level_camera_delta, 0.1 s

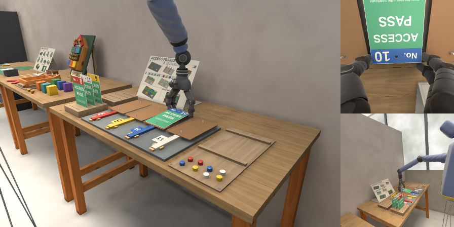R 49 405 1146, -4 100 -4, -66 0 75, 121, tips 0 -76 177, 15 70 178, -15 64 178. Base. Camera 444, 0 35 94, 100 1 0

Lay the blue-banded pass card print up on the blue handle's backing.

R500502500500500500486t500503501i500494501m500500500 B500500500
